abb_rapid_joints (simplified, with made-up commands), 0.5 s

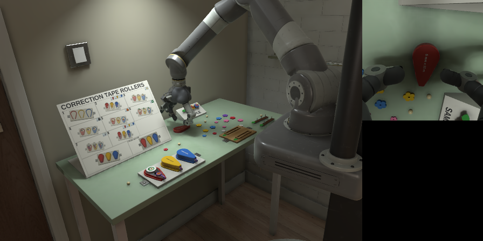R joints 31 44 32 96 -45 53 7, 649 -80 50, 5 0 -100, 99 -10 5, 49, tips 0 -37 159, 30 123 159, 0 35 161, -30 124 158. Torso joints 674. Base. Camera -177 801 569, 63 -67 -39, -75 -66 -7
MoveAbsJ [31.3,44.5,32.1,96.2,-45.1,52.8,6.7], v10, fine, tool0;
g_MoveTo 49.3;
Set_thumb [0.0,-37.4,159.2];
Set_index [30.3,123.0,158.5];
Set_middle [0.0,35.2,161.3];
Set_ring [-30.3,123.7,158.0];
Set_torso [674.4];
Set_base [0.0,0.0,0.0];

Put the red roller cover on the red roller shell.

MoveAbsJ [29.6,45.9,30.1,96.5,-45.5,48.1,12.3], v50, fine, tool0;
g_MoveTo 50.1;
Set_thumb [0.0,-37.3,159.2];
Set_index [30.3,125.2,156.5];
Set_middle [0.0,35.6,161.4];
Set_ring [-30.3,124.3,157.0];
